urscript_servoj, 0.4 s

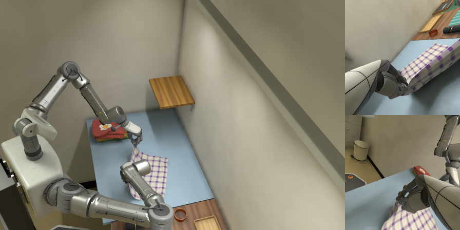R joints 71 72 -82 140 84 -40 -9, 440 -124 938, 0 0 -100, 0 100 0, 0, tips 20 59 129, 29 62 137, 5 48 131, -11 51 131. L joints 103 52 -126 114 35 -18 80, 623 76 939, 0 -1 -100, -69 73 0, 0, tips 19 -54 132, 26 -60 136, 7 -59 136, -11 -51 132. Torso joints 716. Base. Camera -132 -1042 2435, 50 54 -68, 77 -63 7
servoj([1.2347, 1.2580, -1.4245, 2.4517, 1.4664, -0.6940, -0.1490]) # right
rq_move(255) # right
set_thumb([0.020, 0.059, 0.129]) # right
set_index([0.029, 0.062, 0.137]) # right
set_middle([0.005, 0.048, 0.131]) # right
set_ring([-0.011, 0.051, 0.131]) # right
servoj([1.8022, 0.9130, -2.1968, 1.9959, 0.6034, -0.3062, 1.3929]) # left
rq_move(255) # left
set_thumb([0.019, -0.054, 0.132]) # left
set_index([0.026, -0.060, 0.136]) # left
set_middle([0.007, -0.059, 0.136]) # left
set_ring([-0.011, -0.051, 0.132]) # left
set_torso([0.716])
set_base([0.000, 0.000, 0.0000])

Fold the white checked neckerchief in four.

servoj([1.2410, 1.2815, -1.4129, 2.3703, 1.6100, -0.6981, -0.3129]) # right
set_thumb([0.021, 0.076, 0.119]) # right
set_index([0.021, 0.039, 0.126]) # right
set_middle([0.005, 0.047, 0.131]) # right
servoj([1.8049, 0.8322, -2.1830, 1.9127, 0.6625, -0.3171, 1.4128]) # left
set_thumb([0.021, -0.078, 0.118]) # left
set_index([0.021, -0.038, 0.126]) # left
set_middle([0.006, -0.047, 0.130]) # left
set_base([0.000, 0.000, 0.0002])
